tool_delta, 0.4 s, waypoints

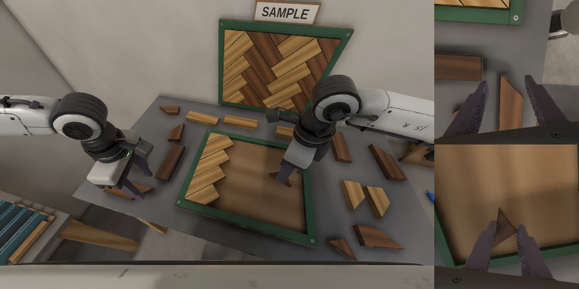R 195 414 219, 1 100 0, 57 -1 82, 33. L -215 429 192, 1 100 0, -6 0 -100, 59. Base. Head 0 52. Camera 500, 0 78 62, 100 0 0

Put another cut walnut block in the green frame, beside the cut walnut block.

R567406502501501472468 L421498514500499520500 B500500500 E500500
